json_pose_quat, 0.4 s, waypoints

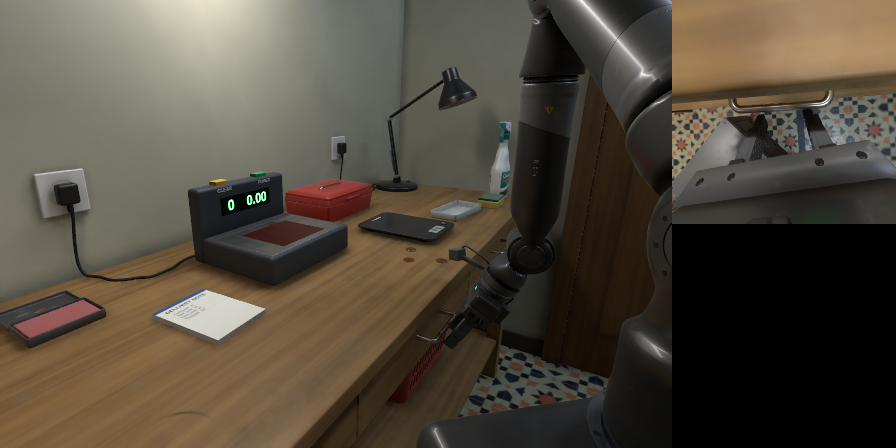R 489 -11 46, 29 40 -87, 81 -58 0, 50. Camera -142 342 480, 94 -18 -29, -18 -98 0
{"arm": {"position": [0.489, -0.011, 0.046], "rotation": [0.116, -0.861, -0.440, -0.226], "gripper": 0.050}}

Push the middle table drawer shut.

{"arm": {"position": [0.459, -0.041, 0.063], "rotation": [0.114, -0.856, -0.448, -0.231], "gripper": 0.090}}
